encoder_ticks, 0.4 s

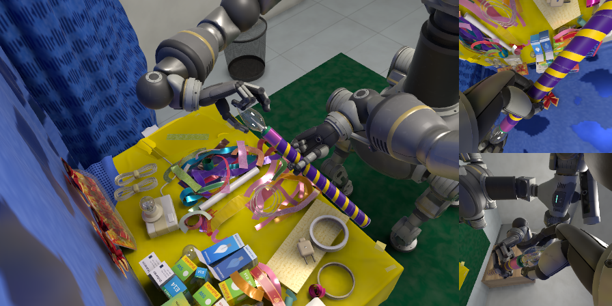R joints 91 20 -50 58 130 -114 -137, 647 -48 340, -24 78 -57, -91 3 42, 45, tips 13 11 104, 20 68 105, 5 68 106, -8 34 55, -18 33 50. L joints 97 29 -115 121 -27 -94 -37, 631 59 270, 92 26 30, -39 49 78, 0, tips 13 -33 103, 20 -45 104, 5 -42 104, -8 -37 47, -18 -35 43. Torso joints 121. Camera 950 385 879, -30 -56 -77, -80 59 -11
3087,2281,1476,2704,3522,748,494,45,13,11,104,20,68,105,5,68,106,-8,34,55,-18,33,50,3149,2383,735,3421,1746,982,1630,0,13,-33,103,20,-45,104,5,-42,104,-8,-37,47,-18,-35,43,121

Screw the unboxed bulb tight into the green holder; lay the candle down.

3106,2275,1445,2675,3540,736,478,45,13,11,104,20,68,105,5,69,106,-9,34,55,-17,33,50,3149,2384,735,3421,1747,983,1630,0,14,-43,100,18,-38,101,5,-39,102,-8,-36,47,-18,-35,43,121
